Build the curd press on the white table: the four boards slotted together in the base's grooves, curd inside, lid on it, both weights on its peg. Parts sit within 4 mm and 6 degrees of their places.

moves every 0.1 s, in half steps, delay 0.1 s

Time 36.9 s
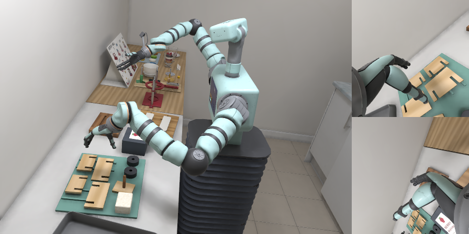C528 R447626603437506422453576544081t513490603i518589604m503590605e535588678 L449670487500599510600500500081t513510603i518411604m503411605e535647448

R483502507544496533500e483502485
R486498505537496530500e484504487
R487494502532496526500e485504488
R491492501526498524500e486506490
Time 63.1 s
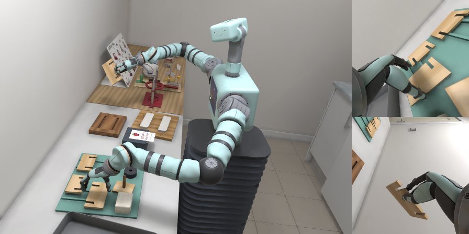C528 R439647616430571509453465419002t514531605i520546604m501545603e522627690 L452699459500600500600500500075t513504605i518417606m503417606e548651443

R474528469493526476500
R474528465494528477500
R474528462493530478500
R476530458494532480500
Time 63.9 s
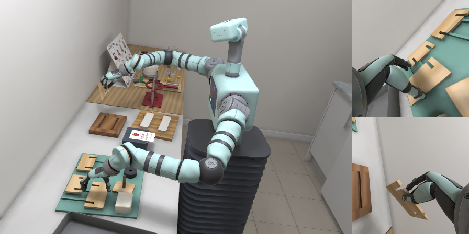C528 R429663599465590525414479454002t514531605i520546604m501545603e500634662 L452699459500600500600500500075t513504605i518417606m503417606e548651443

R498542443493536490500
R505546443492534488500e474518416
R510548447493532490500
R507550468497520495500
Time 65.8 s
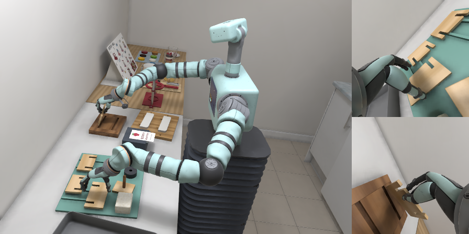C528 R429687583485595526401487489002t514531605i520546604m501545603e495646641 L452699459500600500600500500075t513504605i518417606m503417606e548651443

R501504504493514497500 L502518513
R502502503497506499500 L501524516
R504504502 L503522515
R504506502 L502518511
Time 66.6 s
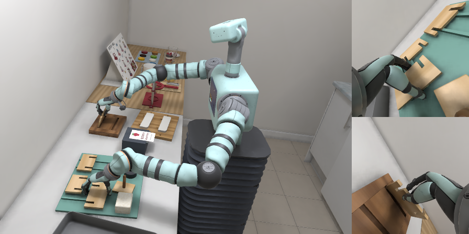C528 R430691583487596524401488496002t514531605i520546604m501545603e495648640 L452707462500600500600500500075t513504605i518417606m503417606e548656444

R500502500498502489500
R490502500498504479500
R485502503493502476500
R486502507487502477500t498513495m503491495
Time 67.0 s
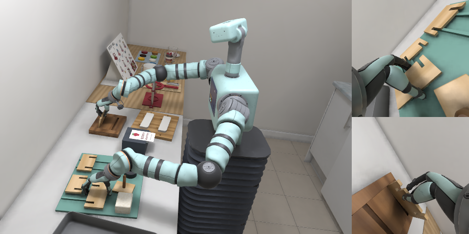C528 R428692583500598522400501498002t514531605i520546604m501544602e495647636 L452707462500600500600500500075t513504605i518417606m503417606e548656444

R488504511484502480500t499518492m503492495
R490504514483502485500t499522490m502493496
R496504515484502491500t500526488
R501504512489500498500t499526487i498490495
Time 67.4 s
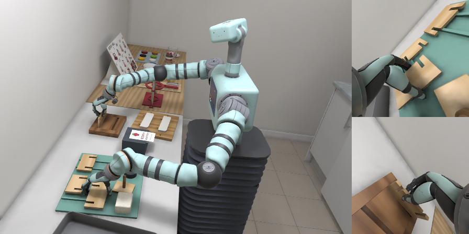C528 R426694585512599509401513499002t514530605i519545604m503544602e495647637 L452707462500600500600500500075t513504605i518417606m503417606e548656444

Rt499526487
R502498503498500501500
hold
hold
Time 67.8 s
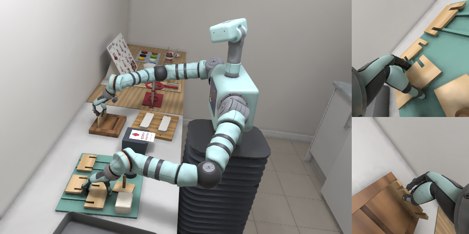C528 R426694585512599507401512498002t514531604i520546604m502545602e495648638 L452707462500600500600500500075t513504605i518417606m503417606e548656444

Lt501491500i500504501m500513500
Lt502489500i500506501m500514500
Lt502489500m500513500
Lt502487499m501514498
Lt501482498i501503500
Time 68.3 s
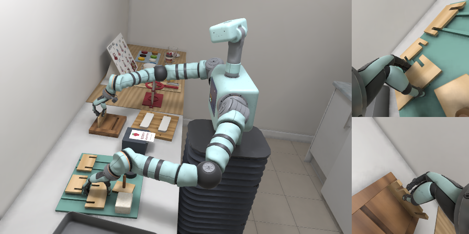C528 R426694585512599507401512498002t514531604i520546604m502545602e495648638 L452707462500600500600500500064t515500605i518422607m503424606e548656444

Lt501480498
Lt499481499i501502500
Lm501514498
Lt498484499i500504500
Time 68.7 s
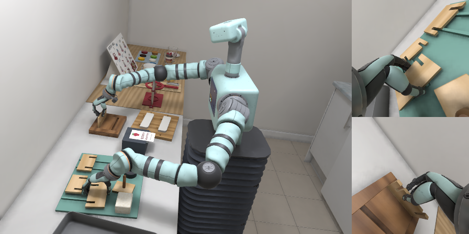C528 R426694585512599507401512498002t514531604i520546604m502545602e495648638 L452707462500600500600500500063t517498604i518421606m503423606e548656444

hold
hold
Rt499513495i499494498m501496498 L502490503
R502496503t500499500i500499500m500499500 L503480505
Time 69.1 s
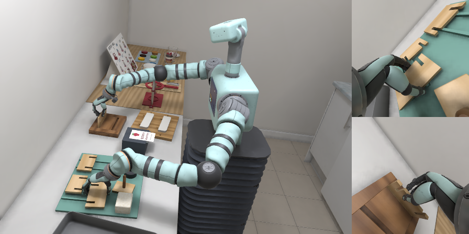C528 R426694585512599507401512498002t514531604i520546604m502545602e495648638 L452707462500600500600500500063t517498604i518421606m504423606e548656444

R504494502i500501500m500501500 L504464509499504503500
R504492502t500499500i500502500m500502500 L503448515500510507500
R504488502t500499500i500503500m500503500 L505428521499516513500
R503482501499500498500t500498500i500503500m499503500 L506416530500522517500
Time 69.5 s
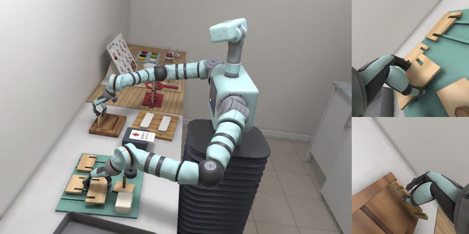C528 R426693586512599507401512498007t514528605i520548604m502546602e495647639 L452698464496600500600504495063t517498604i518421606m504423606e549651442

R505466497496504498500t499492499i500509500m500509501e495478496 L508414540500524517500
R508448494492508496500t499493500i499508501m500509502 L509416549501526519500
R510432490489512491500t499495500i498506501m501508502 L509422559501526519500
R513420484485516486500i498503501 L508428569501526519500
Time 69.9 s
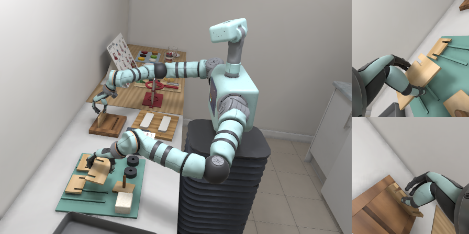C528 R427685584515599503401515502021t513522604i520556605m502554604e494641639 L453680473482598502596518476063t517498604i518421606m504423606e552645440

R516416477483520482500m501502501 L509432574499526520500
R519414475482524484500 L510436578501526519500
R523414473479524483500 L511438580501528519500e483510507
R523414473480524482500 L511438580502528521500
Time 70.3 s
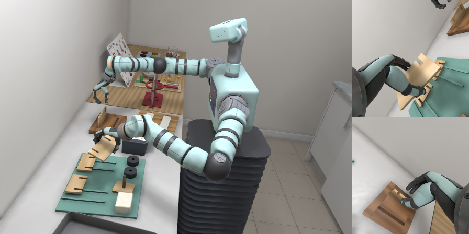C528 R431667578526596486405528515024t513521605i518557605m503557605e492632635 L455666490469595506585531458063t517498604i518421606m504423606e550644440

R523414473480524482500 L511438580499526520500
R523416473480524482500 L510438578499526520500
R523416473480524482500 L510438578501528519500
R523416473479524483500 L510438578501528519500
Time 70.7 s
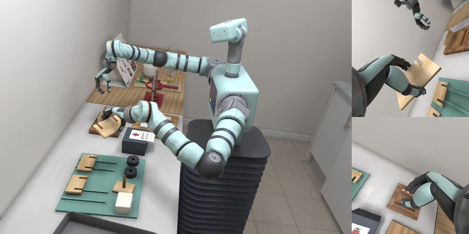C528 R435649571534588466414544526024t513521605i518557605m503557605e492620629 L456653507457589514570542442063t517498604i518421606m504423606e544644443

R524416472479524483500 L509438581502526521500
R524418472480524482500 L508438579502526521500
R523418473480524482500 L510438578499526520500
R523418473479522483500 L511440577499526520500
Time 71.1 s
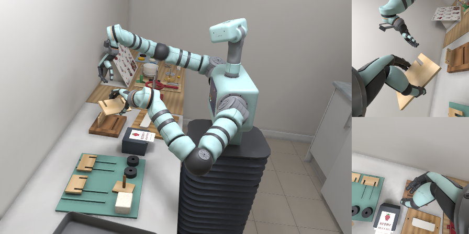C528 R440630563537576447426559533024t513521605i518557605m503557605e494610624 L457640524448582523549552430063t517498604i518421606m504423606e534644448

R526426470482520484500 L508446569501524516500
R527440472484520487500 L508454558502520513500
R526462470488516489500 L506466542501514512500
R523482470490510492500 L504478527500508507500e479508519
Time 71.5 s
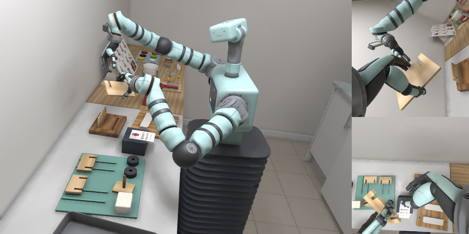C528 R444616556536564432439571535024t513521605i518557605m503557605e496603620 L459629538443576532531556423063t517498604i518421606m504423606e526643453

R520500469 L503488512501504504500
R516512474 L503494505
R513514484
R510508490
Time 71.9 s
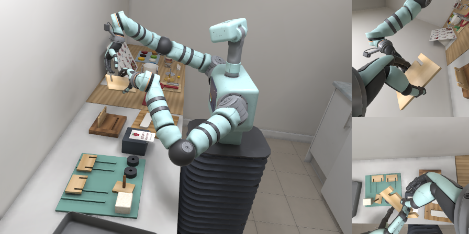C528 R448617549535561429442574534024t513521605i518557605m503557605e496604619 L459627541442574534527557423063t517498604i518421606m504423606e524644455

R506502498
hold
hold
hold
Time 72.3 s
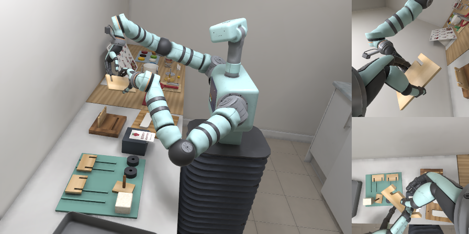C528 R448618548535561429442574534024t513521605i518557605m503557605e496605619 L459627541442574534527557423063t517498604i518421606m504423606e524644455

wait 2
R505496504
hold
R503498505
hold
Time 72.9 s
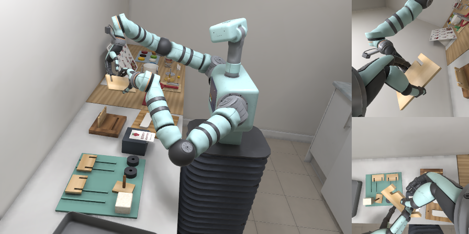C528 R448618548535561429442574534024t513521605i518557605m503557605e496605619 L459627541442574534527557423063t517498604i518421606m504423606e525644455

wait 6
L503498505
hold
hold
hold
R503500498503500493500
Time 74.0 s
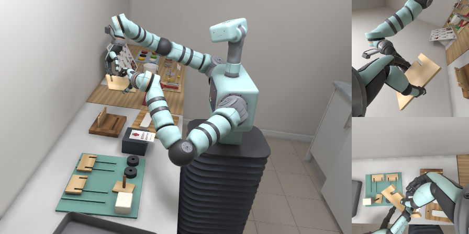C528 R448618548535561429442574534024t513521605i518557605m503557605e496605619 L459627541442574534527557423063t517498604i518421606m504423606e524644455

R506506491505498489500
R510512483506496491500
R514516481505496494500
R514514485
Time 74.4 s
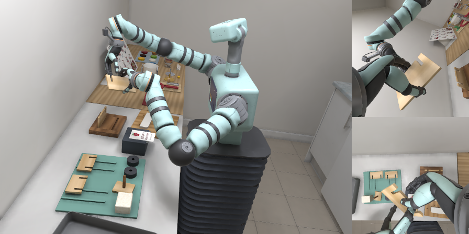C528 R449620545540561432446576536024t513521605i518557605m503557605e497604612 L459627541442574534527557423063t517498604i518421606m504423606e524644455

R512508492
R507502500
hold
R504498502
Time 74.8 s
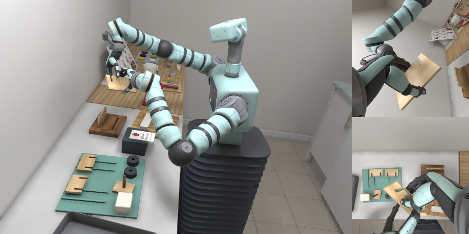C528 R451622543541561432446576536024t513521605i518557605m503557605e497605612 L459627541442574534527557423063t517498604i518421606m504423606e524644455

hold
hold
hold
Rt501513499i500494500m500493500
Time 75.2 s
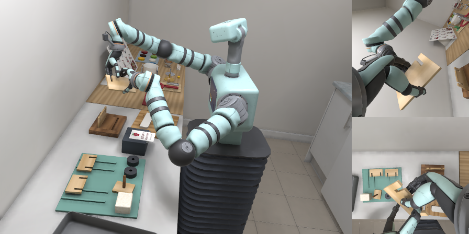C528 R451622543541561432446576536024t513521605i518557605m503557605e497605611 L459627541442574534527557423063t517498604i518421606m504423606e524644455

Rt501514499i500491499m500490498
Rt501514499i500491499m500490498
Rt501509499i500490498m501490497
Rt501512497i499490497m501490496
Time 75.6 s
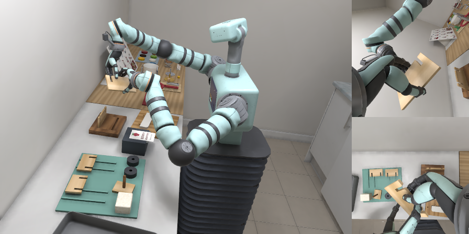C528 R451622543541561432446576536005t514532605i518549605m503549604e497605611 L459627541442574534527557423063t517498604i518421606m504423606e524644455

Rt502517494i499489496m501490495
Rt502521492i499488495m500491496
Rt502522491i499487494
Rt501523491
Rt501524489
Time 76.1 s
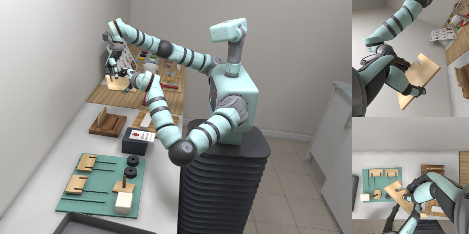C528 R451622543541561432446576536003t514532605i518547605m503547604e497605611 L459627541442574534527557423063t517498604i518421606m504423606e524644455

hold
hold
Lt499492500i500502500m500507499
L504494502t501500500i500501500m500501500
L506494501t500501500i500499500m500499500
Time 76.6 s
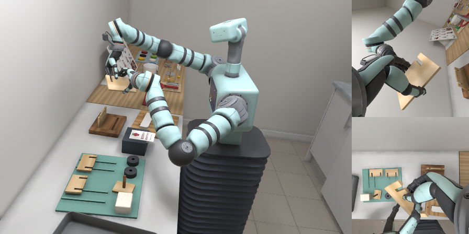C528 R451622543541561432446576536002t513533605i518548605m503547604e497605611 L459627541442574534527557423064t517498604i518421606m504423606e524644455

L506492501t500502500i500498500m500498500
L509488499t499502500i500497500m500498500
L514484495t500502500i500497500m500497500
R503500505500498500500 L524474489t498509500i500493499m500492500
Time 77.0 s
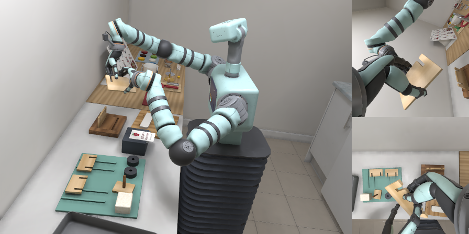C528 R451622543541561432446576536002t513533605i518548605m503547604e497605611 L461625540442574534527557423069t517501604i518418606m504420606e525642454

R502506511503496501500 L531468479497502499500t497511499i500494499m500490500
R499518520508490504500 L536478464496504498500t497508499i499495499
R496532529510484508500 L535494452493504497500t497503499
R491546537513478508500 L529520439489506495500
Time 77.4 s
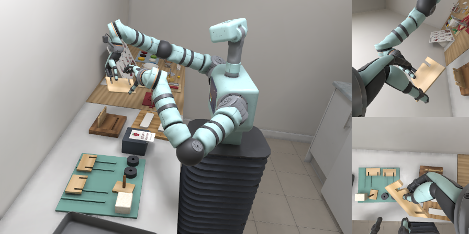C528 R450627546544565439442573536002t513533605i518548605m503547604e496607613 L467622532443575533526555421081t514511603i518411604m504411606e533638447

R490556546518474509500 L520542430486508493500
R489562548520472511500 L516556424486510493500e556526476
R489562548520470511500 L515562422486510493500e551532482
R489562548521470513500 L515566422483510492500
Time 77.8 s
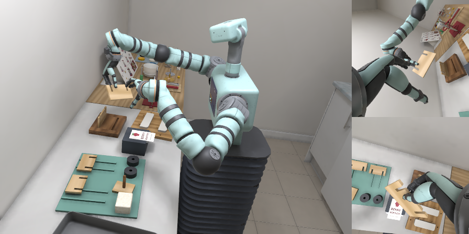C528 R447641557550576459429563532002t513533605i518548605m503547604e494615618 L471634515449581529523545414081t513511603i518411604m504411606e547642441

R489562548521470513500 L515564422483510492500
R490562550520470511500 L516564424483510492500
R492562549520472511500 L516566424483508492500
R491564547519472514500 L515566422483508492500
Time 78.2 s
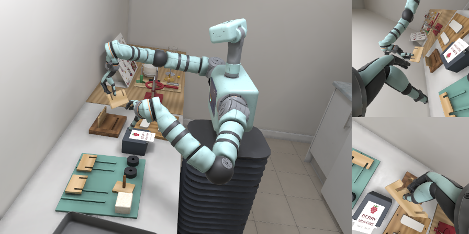C528 R444656568549585483418552523002t513533605i518548605m503547604e492623624 L474648497455587522519533408081t513511603i518411604m504411606e557646439

R491564547519470514500 L514566421483510492500
R492566544520470511500 L514568421483510492500
R492568542520470511500 L517568421483510492500
R496568534520472511500 L517566421483508492500
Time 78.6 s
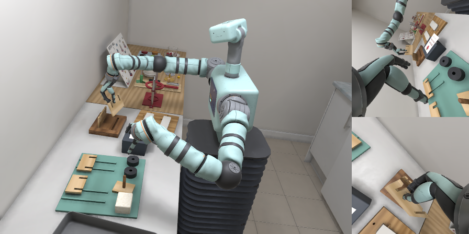C528 R442672578542590506410542510002t513533605i518548605m503547604e492633630 L477664479461591515512522403081t513511603i518411604m504411606e563649438

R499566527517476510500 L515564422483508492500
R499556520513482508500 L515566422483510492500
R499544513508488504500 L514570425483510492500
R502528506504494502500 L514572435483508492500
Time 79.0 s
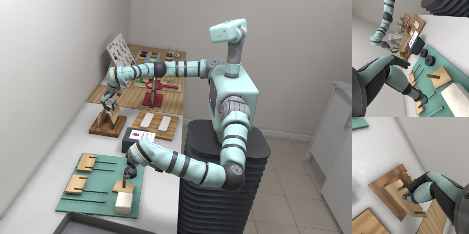C528 R441685583535591521407536501002t513533605i518548605m503547604e493641633 L480679462466594507506510401081t513511603i518411604m504411606e564651438

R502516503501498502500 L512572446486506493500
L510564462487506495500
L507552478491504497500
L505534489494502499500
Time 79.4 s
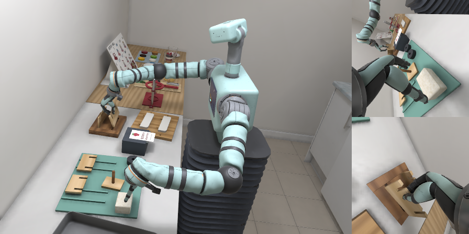C528 R441687583534591522406535500002t513533605i518548605m503547604e493643633 L481693453470595501502501400081t513511603i518411604m504411606e563656440

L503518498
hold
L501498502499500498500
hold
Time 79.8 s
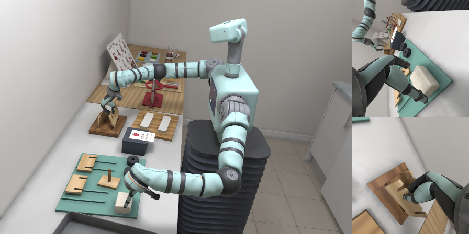C528 R441687583534591522406535500002t513533605i518548605m503547604e493643633 L481696452471596500501500400081t513511603i518411604m504411606e563657440

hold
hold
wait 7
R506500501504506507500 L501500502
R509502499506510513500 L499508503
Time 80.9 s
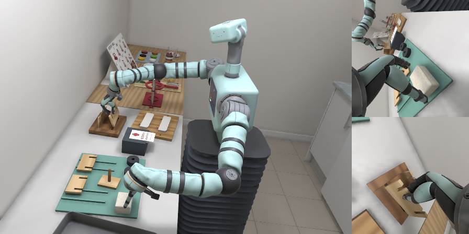C528 R441687583534591522406535501002t513533605i518548605m503547604e493643633 L481696452471596500501500400081t513511603i518411604m504411606e563657440

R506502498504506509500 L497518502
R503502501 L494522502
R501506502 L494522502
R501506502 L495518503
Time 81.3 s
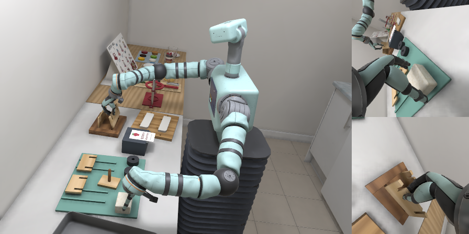C528 R441689582530592524405530505002t513533605i518548605m503547604e493643632 L480701452471596500501500400081t513511603i518411604m504411606e561660442

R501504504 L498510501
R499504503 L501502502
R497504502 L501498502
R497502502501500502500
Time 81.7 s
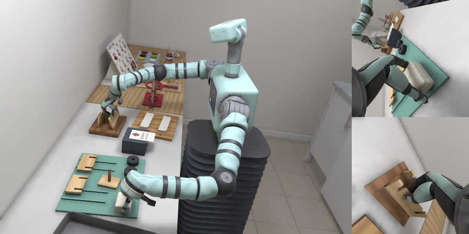C528 R440691582530592524405530505002t513533605i518548605m503547604e494644632 L479703452471596500501500400081t513511603i518411604m504411606e560661442

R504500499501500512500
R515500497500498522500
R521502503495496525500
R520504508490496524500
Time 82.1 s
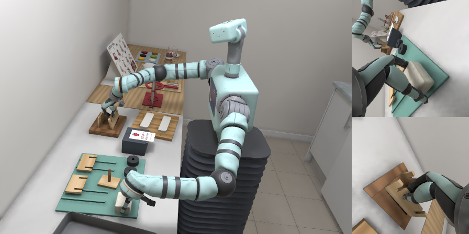C528 R441692582520595524402519504002t513533605i518548605m503547604e494646637 L479703452471596500501500400081t513511603i518411604m504411606e560661442

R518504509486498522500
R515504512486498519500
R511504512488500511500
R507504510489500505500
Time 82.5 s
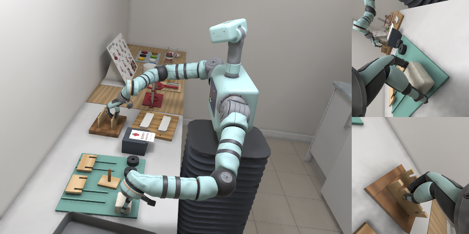C528 R444693584504599515400504501002t513533605i518548605m503547604e497650646 L479703452471596500501500400081t513511603i518411604m504411606e560661442

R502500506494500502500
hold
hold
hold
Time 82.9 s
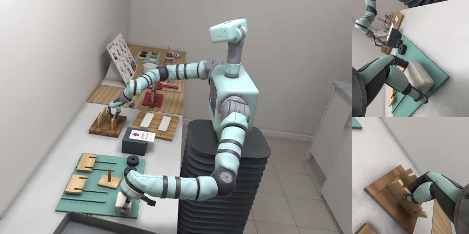C528 R444694584503599511400503501002t513533605i518548605m503547604e498651648 L479703452471596500501500400081t513511603i518411604m504411606e560661442

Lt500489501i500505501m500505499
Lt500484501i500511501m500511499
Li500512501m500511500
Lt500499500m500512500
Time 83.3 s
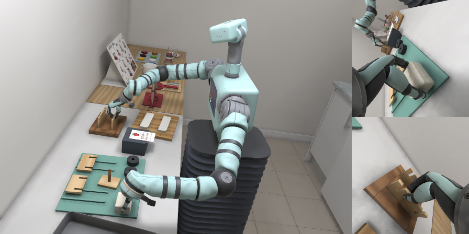C528 R444694584503599511400503501002t513533605i518548605m503547604e498651648 L479703452471596500501500400069t513500604i518419605m504418605e560661442

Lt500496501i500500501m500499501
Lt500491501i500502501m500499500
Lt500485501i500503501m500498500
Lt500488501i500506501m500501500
